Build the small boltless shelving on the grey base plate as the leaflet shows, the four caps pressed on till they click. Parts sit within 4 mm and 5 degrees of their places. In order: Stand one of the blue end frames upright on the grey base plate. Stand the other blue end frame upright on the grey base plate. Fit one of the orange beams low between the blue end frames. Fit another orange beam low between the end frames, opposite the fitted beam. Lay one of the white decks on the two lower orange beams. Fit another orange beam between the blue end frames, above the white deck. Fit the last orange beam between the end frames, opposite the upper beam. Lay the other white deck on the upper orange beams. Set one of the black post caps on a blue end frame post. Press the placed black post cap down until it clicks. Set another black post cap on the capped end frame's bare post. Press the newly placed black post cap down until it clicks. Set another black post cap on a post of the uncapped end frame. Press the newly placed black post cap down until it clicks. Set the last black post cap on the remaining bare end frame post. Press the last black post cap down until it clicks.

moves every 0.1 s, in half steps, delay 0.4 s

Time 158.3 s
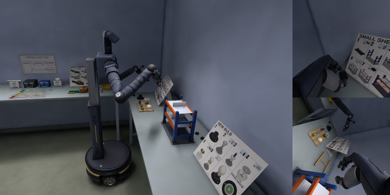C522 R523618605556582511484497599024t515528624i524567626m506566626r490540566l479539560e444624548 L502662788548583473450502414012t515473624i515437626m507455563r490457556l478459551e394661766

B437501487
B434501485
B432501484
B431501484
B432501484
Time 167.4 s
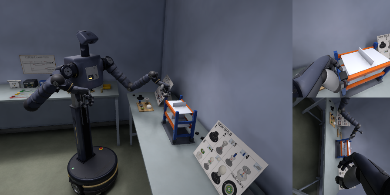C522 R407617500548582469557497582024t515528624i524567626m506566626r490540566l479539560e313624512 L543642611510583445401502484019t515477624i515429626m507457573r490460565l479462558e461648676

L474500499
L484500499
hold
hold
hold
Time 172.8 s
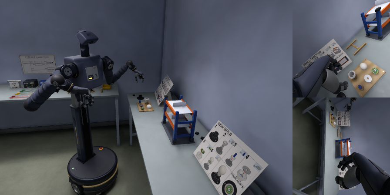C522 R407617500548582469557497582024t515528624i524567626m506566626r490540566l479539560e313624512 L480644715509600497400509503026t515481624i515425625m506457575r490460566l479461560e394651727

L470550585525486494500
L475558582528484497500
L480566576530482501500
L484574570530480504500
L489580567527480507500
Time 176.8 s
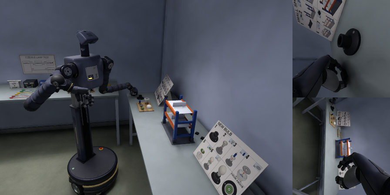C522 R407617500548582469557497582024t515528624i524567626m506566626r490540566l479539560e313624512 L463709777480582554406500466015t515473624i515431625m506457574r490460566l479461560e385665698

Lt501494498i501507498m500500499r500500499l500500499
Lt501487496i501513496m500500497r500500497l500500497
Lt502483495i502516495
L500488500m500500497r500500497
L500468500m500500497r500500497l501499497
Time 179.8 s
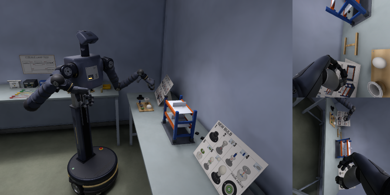C522 R407617500548582469558497582024t515528624i524567626m506566626r490540566l479539560e313624512 L518658696523587544415496553010t515470624i515434625m507456563r490457556l478458551e427659710

L558470419499528496500
L558470419499526496500e564476462
L558470419499526496500e561476454
L558470417499526496500
L560470418499524496500
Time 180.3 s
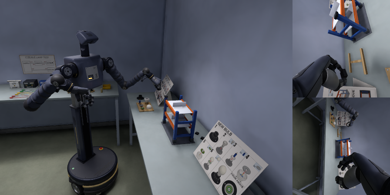C522 R407617500548582469558497582024t515528624i524567626m506566626r490540566l479539560e313624512 L535649673537586536432499573010t515470624i515434625m507456563r490457556l478458551e446652704

L558472419499524496500
L558472419500526497500
L560472418500526497500
L560472418499524496500
L560476418499524496500
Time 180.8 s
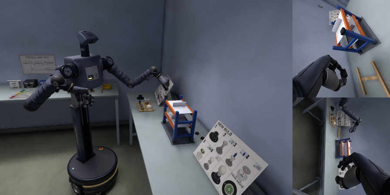C522 R407617500548582469558497582024t515528624i524567626m506566626r490540566l479539560e313624512 L552641650547584527451500587010t515470624i515434625m507456563r490457556l478458551e463643692

L560478418500524497500
L554482425500522497500
L545490436500518497500
L534502451499514498500
L522514469499510498500
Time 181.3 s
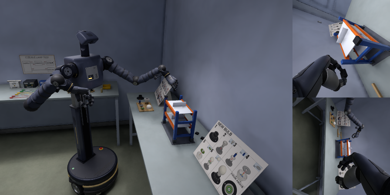C522 R407617500548582469558497582024t515528624i524567626m506566626r490540566l479539560e313624512 L569634628554583516472499596010t515470624i515434625m507456563r490457556l478458551e476628675

L513520484
L504522492
L499516498
L498508501
hold
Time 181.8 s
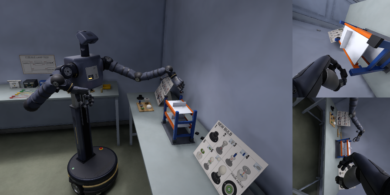C522 R407617500548582469558497582024t515528624i524567626m506566626r490540566l479539560e313624512 L577635616556582510483499599010t515470624i515434625m507456563r490457556l478458551e480618664

hold
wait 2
L498508501498502497500
L495516503495502496500
L495520503496500498500
L498516501
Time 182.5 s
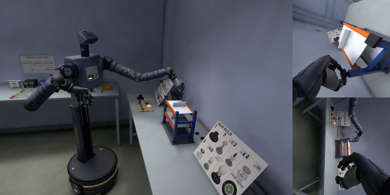C522 R407617500548582469558497582024t515528624i524567626m506566626r490540566l479539560e313624512 L577637616556582510483499599010t515470624i515434625m507456563r490457556l478458551e480619664

L500514500499500498500
L500510500
L500506500
hold
hold
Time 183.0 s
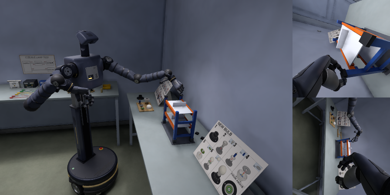C522 R407617500548582469558497582024t515528624i524567626m506566626r490540566l479539560e313624512 L577642616558581507484503599010t515470624i515434625m507456563r490457556l478458551e478623666

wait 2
Lt500492498i501508498
Lt500499500i500501500
Lt500501500i500498500
Lt500503500i500497500
hold
Lt500502500i500498500
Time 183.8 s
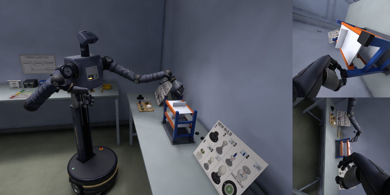C522 R407617500548582469557497582024t515528624i524567626m506566626r490540566l479539560e313624512 L577642616558581507484503599010t515470624i515434625m507456563r490457556l478458551e478624666

Lt500503500i500499500m500501503r500502502l500501502
Lt500503500m500500506r500501504l501502503
Lm500500507r500502507l501502506
Lm500500506l500500504
L498492501m500500505r500500504l500500503
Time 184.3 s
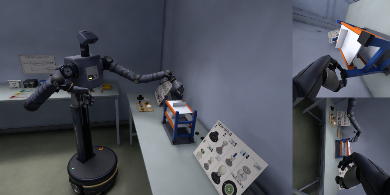C522 R407617500548582469557497582024t515528624i524567626m506566626r490540566l479539560e313624512 L577642616558581507484503599016t515474624i515430625m507456564r490458557l478459552e478624666

L498480504m500501504r500500502l500500502
L496476512t501501500m500500502r500500502
L492484523m500500502
L493494527r500500502l501500501
L495498523
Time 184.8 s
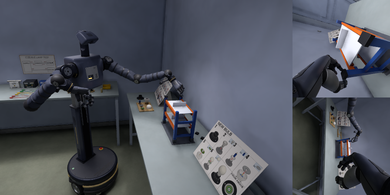C522 R407617500548582469558497582024t515528624i524567626m506566626r490540566l479539560e313624512 L577640616558581507484502599018t514476624i515430625m507456573r490459564l478460557e478623667

L496498512r500501501
Ll500501501
L498500501
hold
hold
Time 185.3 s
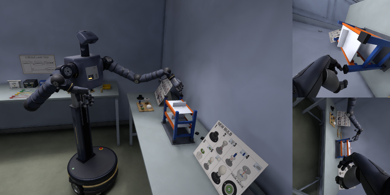C522 R407617500548582469557497582024t515528624i524567626m506566626r490540566l479539560e313624512 L575638622559581507484503599018t515477624i515430625m507457574r490459566l479460559e478625671

hold
L502510499
L502522499
L503526500
L506532501
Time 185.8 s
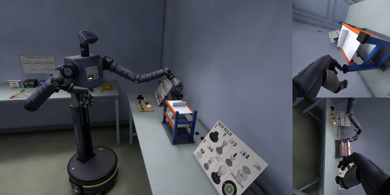C522 R407617500548582469558497582024t515528624i524567626m506566626r490540566l479539560e313624512 L575638622558581507484503599018t515477624i515430625m507457574r490460566l478461560e477625671

L508538501i501499501
L510542503
L510544503
L510540503
L505530504
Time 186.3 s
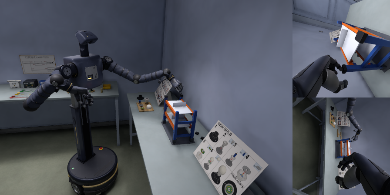C522 R406617500549581469557497582024t515528624i524567626m506566626r490540566l479539560e313624512 L575640622560580506484505599018t515477624i514430625m507457574r490460566l478461560e477626671

L502518503e500502493
L503506500i502500501
L500498500
L500494500
L498492501
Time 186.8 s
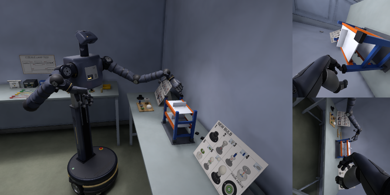C522 R406617500549581469557497582024t515528624i524567626m506566626r490540566l479539560e313624512 L575640622560580506484505599019t515477624i514429625m507457574r490460566l478461560e477627671

L497492500i500501500
hold
Li499500499
hold
hold
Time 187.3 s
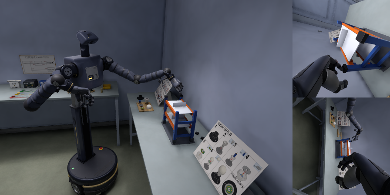C522 R407617500548582469557497582024t515528624i524567626m506566626r490540566l479539560e313624512 L575638622558581507484503599019t515477624i516430626m507457574r490460566l478461560e477626670

hold
hold
L493484500t500505500i500495500
L482468498502504499500
L462462498505510497500
L443466499508516494500
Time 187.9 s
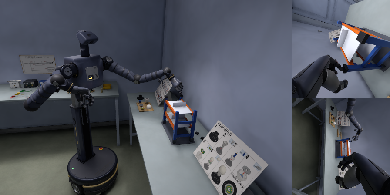C522 R407617500548582469558497582024t515528624i524567626m506566626r490540566l479539560e313624512 L575638622558581507484503599019t515477624i515429625m507456574r490460566l478461560e477626670

L423468499513524494500
L409468496514530492500
L404468497514532492500
L404468497513534494500
L406468498512536496500
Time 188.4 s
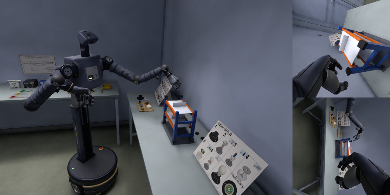C522 R407617500548582469557497582024t515528624i524567626m506566626r490540566l479539560e313624512 L562629621563578505496497600026t515481624i515425625m507456574r490460566l478461560e475629675

L406466498512536496500
L407462500510536497500e499498513
L408462499510536500500e503494505
L414462500509534499500e508482519
L422464501509532499500e513464540
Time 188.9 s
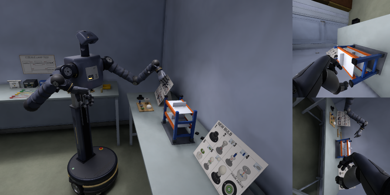C522 R407617500548582469557497582024t515528624i524567626m506566626r490540566l479539560e313624512 L536619620568573493527484595026t515481624i515425625m507456574r490460566l478461560e473632684

L435470502507526500500e513458542
L450476502506520501500e511464536
L468484500501514502500e507474524
L482490498501510502500e504484517
L492496499
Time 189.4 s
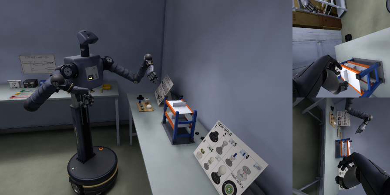C522 R407617500548582469557497582024t515528624i524567626m506566626r490540566l479539560e313624512 L516610619566573480551476582026t515481624i515424625m507456574r490460566l478461560e475626691

hold
hold
hold
hold
B502500502
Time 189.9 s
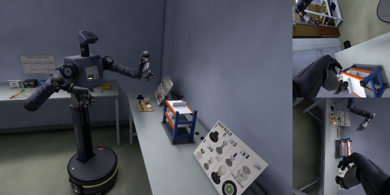C522 R407617500548582469557497582024t515528624i524567626m506566626r490540566l479539560e313624512 L509607619563573475559475577026t515481624i515424625m507456574r490460566l478461560e476622695

B509500506
B518500515
B528501528
R509504496 L508504497 B536502540
R512504499 B544503546
B551504550
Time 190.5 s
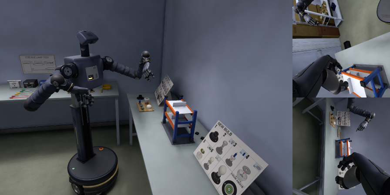C522 R409617498549581468558497582024t515527624i524567626m506566626r490540566l479539560e316624510 L511607617564573475559475576026t515481624i515424625m507456574r490460566l478461560e479622693

R504498502 L504502502 B557505553
L503502500 B562505554
B565506554
B568506554
B569506552
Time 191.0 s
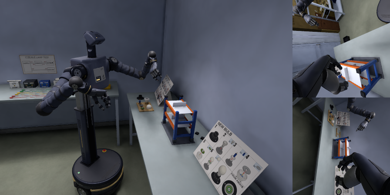C522 R451617494553582476545497589024t515528624i524567626m506566626r490540566l479539560e357624492 L534607626566573485548475584026t515481624i515424625m507456574r490460566l478461560e491622697

B568506549
R500500503 B565505547
B562505542
B557504539
B552504535
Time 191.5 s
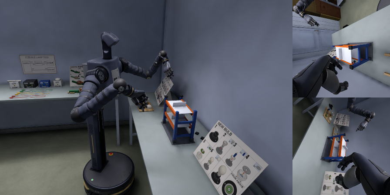C522 R512618498556582487526497597024t515528624i524567626m506566626r490540566l479539560e419624477 L566608645568573499529475592026t515481624i515424625m507456574r490460566l478461560e509622705

R496498501 B545503529
B537503523
B528502517
R492496499 L493496497 B520502510
B510502503
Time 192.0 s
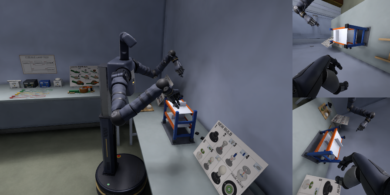C522 R556618509557582496511497599024t515528624i524567626m506566626r490540566l479539560e471624474 L587608662567573509515475596026t515481624i515424625m507456574r490460566l478461560e522622714

B503502496
B499502487
B499502475
R499500498 B500502462
R500502497 L503502498 B500502450
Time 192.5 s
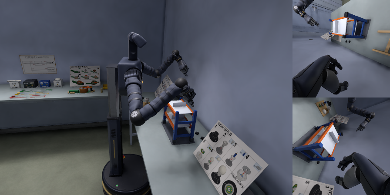C522 R572618513557582498506497600024t515528624i524567626m506566626r490540566l479539560e484624474 L596608668567574512511475596026t515481624i515424625m507456574r490460566l478461560e528622715

L504502495 B500502440
R498500497 B500502433
B501502429
L497498500 B501502427
R498500501 B500502429
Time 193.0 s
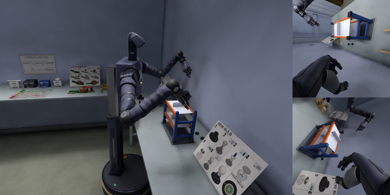C522 R554618496557582489523497597024t515528624i524567626m506566626r490540566l479539560e462624472 L604608644568573501526475593026t515481624i515424625m507456574r490460566l478461560e545622702

B500502433
B501502441
B501502450
L502500503 B500502461
R504500502 B500502475
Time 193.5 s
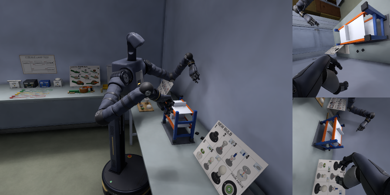C522 R524618475552582475546497589024t515528624i524567626m506566626r490540566l479539560e426624475 L609608606566573484548475584026t515481624i515424625m507456574r490460566l478461560e568622675

L501500504 B501502490
R504498502 L502500506
hold
hold
hold
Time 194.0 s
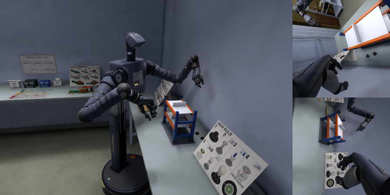C522 R503618466548582468559497581024t515528624i524567626m506566626r490540566l479539560e410624480 L607607584563573474560475576026t515481624i515424625m507456574r490460566l478461560e576622661

R497500500
hold
R501500502
hold
hold
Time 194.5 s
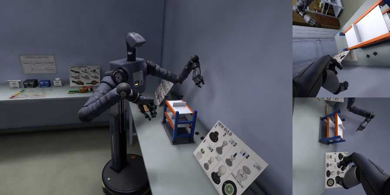C522 R504617466548582468559497581024t515528624i524567626m506566626r490540566l479539560e410624480 L608607584563573474560475576026t515481624i515424625m507456574r490460566l478461560e576622661

B500500500
R500506500e500506500 L500506500e500506500
R500520500e500520500 L500520500e500520500
R500534500e500534500 L500534500e500534500
R500546500e500544503 L500546500e498544501
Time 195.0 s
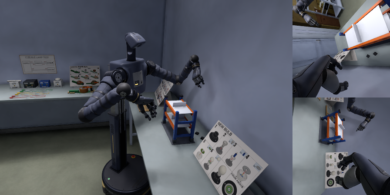C522 R504617466548582468559497581024t515528624i524567626m506566626r490540566l479539560e410624480 L608607584563573474560475576026t515481624i515424625m507456574r490460566l478461560e576622661

R500552500e498548504 L500552500e496546505
R500548500e500546503 L500548500e498544504
R498540501e500540500 L498540501e500540500
R500536500e500538500 L500538500e502540499
R500536500e502538499 L500536500e502538499
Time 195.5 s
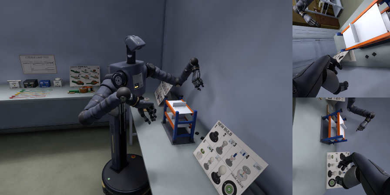C522 R504626466548582468559497581024t515528624i524567626m506566626r490540566l479539560e410634481 L608616584563573474560475576026t515481624i515424625m507456574r490460566l478461560e575632661

R500538500e500538500 L500538500e502540499
R500536500e499538498 L500536500e502538499
R500526500e501530494 L500526500e504532495
Re502516496
R498502501
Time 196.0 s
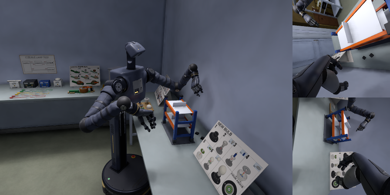C522 R504639466548582468559497581024t515528624i524567626m506566626r490540566l479539560e410645481 L608629584563573474560475576026t515481624i515424625m507456574r490460566l478461560e575643661

R498500501 L498500501
hold
hold
hold
Le503480525
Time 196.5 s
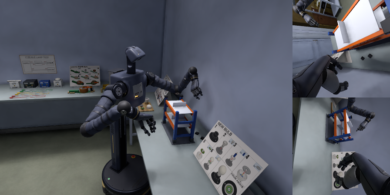C522 R504642466548582468559497581024t515528624i524567626m506566626r490540566l479539560e410649480 L608632584563573474560475576026t515481624i515424625m507456574r490460566l478461560e576647661

Le503458549
Le501450556
Le499448550
Le499448543
Le496450542
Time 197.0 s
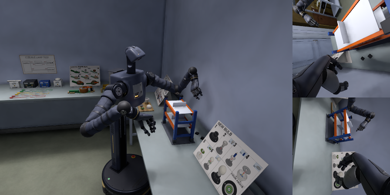C522 R504642466548582468559497581024t515528624i524567626m506566626r490540566l479539560e410649480 L608632584563573475560474576026t515481624i515424625m507456574r490460566l478461560e576642666

Le496452535
Le495454528
Le495464523
hold
hold
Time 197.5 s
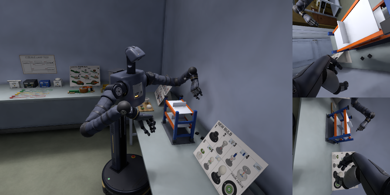C522 R504642466548582468559497581024t515528624i524567626m506566626r490540566l479539560e410649480 L608632584563573475560475576026t515481624i515424625m507456574r490460566l478461560e576628678

hold
L504520499495504503500
R500500500 L507542500492508506500
L509566499491512509500
L510584497491516511500
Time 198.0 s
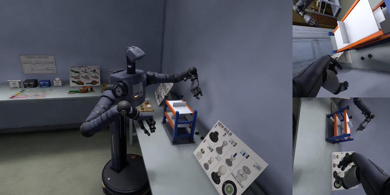C522 R504642466548582468559497581024t515528624i524567626m506566626r490540566l479539560e410649480 L608632584563573474560475576026t515481624i515424625m507456574r490460566l478461560e575624680

L510594493492516513500
L506598488495512513500
L498600484495508513500
L494600482492502513500e492534496
L492600479494498512500e493536490
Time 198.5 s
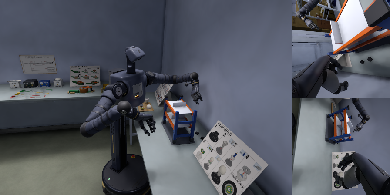C522 R504642467548582468559497581024t515528624i524567626m506566626r490540566l479539560e410649480 L610651583552576462571487569026t515481624i515424625m507456574r490460566l478461560e572630684

L492598479495496511500e494538485
L489592478499494508500
L488584477502490506500
L490568480504490502500
L492550486503494500500
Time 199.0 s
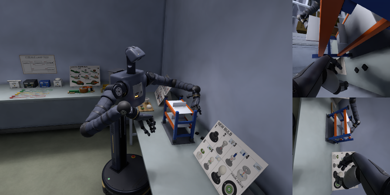C522 R504642466548582468559497581024t515528624i524567626m506566626r490540566l479539560e410649480 L608679577542580456573499569026t515481624i515424625m507456574r490460566l478461560e570641681

L494534492501496502500
L495520493
L499508498500498500500
L500502500
hold
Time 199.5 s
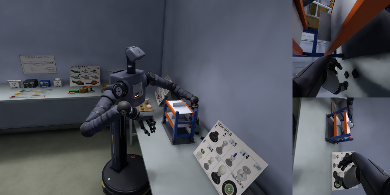C522 R504642466548582468559497581024t515528624i524567626m506566626r490540566l479539560e410649480 L606696573542582461568500573026t515481624i515424625m507456574r490460566l478461560e569648677

hold
hold
L505512497
L509528491
L510536490
L510534493
